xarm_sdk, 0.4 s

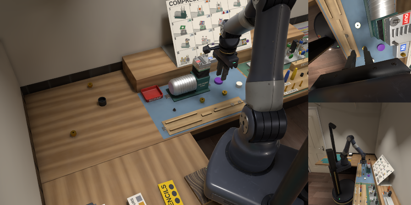R 272 -324 146, 1 0 -100, 77 -63 1, 25. Base. Camera 79 685 964, 32 -63 -71, -89 -46 1
arm.set_servo_cartesian([272.1, -324.3, 145.8, 179.6, -0.3, 50.8])
arm.set_gripper_position(192)
base.move(0.0, 0.0, 0.0)

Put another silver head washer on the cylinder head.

arm.set_servo_cartesian([207.4, -317.6, 78.8, 179.7, -0.1, 50.8])
base.move(-0.1, -0.1, 0.0)
